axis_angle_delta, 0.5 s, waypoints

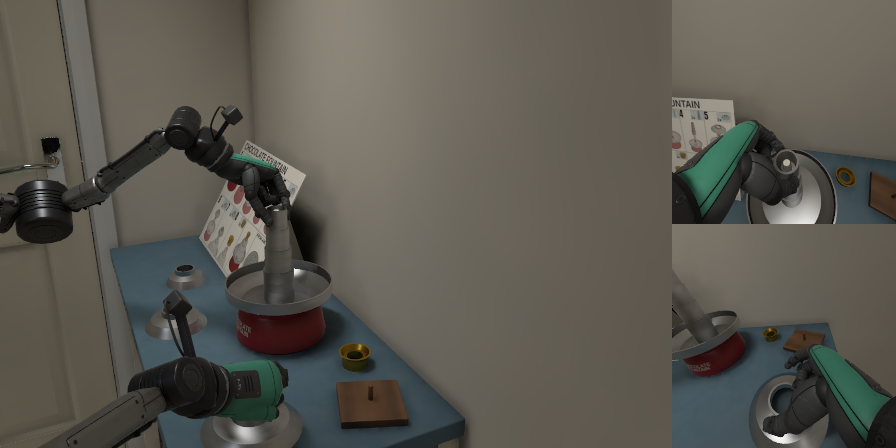R 525 -161 68, 15 69 -70, 98 -21 0, 54, tips 15 0 124, 15 94 126, 6 44 74, -10 40 66, -21 39 59. L 675 74 237, 20 -47 -86, -91 -42 2, 19, tips 16 -22 124, 15 -66 125, 7 -45 63, -10 -43 56, -22 -41 51. Base. Camera 302 -835 567, 45 83 -33, 88 -48 0

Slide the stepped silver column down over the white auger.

right position: 0.1 -0.1 -3.2; rotation: -0.17 0.98 -0.02 0.8; gripper: 4.1; thumb: 0.0 0.9 0.0; index: 0.0 -0.6 0.0; middle: 0.0 0.0 0.0; ring: 0.0 0.0 0.0; little: 0.0 0.0 0.0
left position: 0.1 0.1 0.1; rotation: 0.03 0.99 0.14 0.1; gripper: 2.2; thumb: 0.0 0.2 0.0; index: 0.0 -0.2 0.0; middle: 0.0 0.0 0.0; ring: 0.0 0.0 0.0; little: 0.0 0.0 0.0
base: 0.0 0.0 0.0
